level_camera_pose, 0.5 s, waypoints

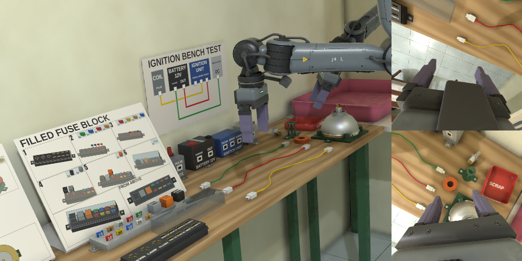R 394 403 1769, -43 89 15, 6 -13 99, 72. L 120 351 1259, 0 100 0, 49 0 87, 94. Base. Camera 547, -3 25 97, 99 11 0
R599601692457589515506487599072 L530588565500600500549500587094 B500500500

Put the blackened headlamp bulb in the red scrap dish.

R615599695420553528527490596042
